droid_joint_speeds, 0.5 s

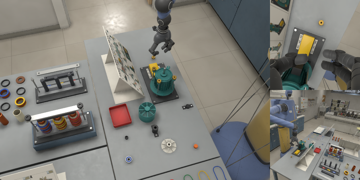R joints 95 70 -117 112 -69 -7 -66, 594 -510 176, -2 -1 -100, -96 -29 2, 31, tips 0 -28 158, 15 26 160, -15 26 160. Torso joints 893. Base. Camera 1033 484 1357, -15 -54 -83, -96 27 0

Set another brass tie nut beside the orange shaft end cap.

[0.16, -0.21, 0.07, 0.30, -0.18, 0.07, 0.03, 0.80, 0.000, 0.000, 0.000, 0.000, 0.000, 0.000, 0.000, 0.000, 0.000, 0.002, 0.000, 0.000, 0.000]
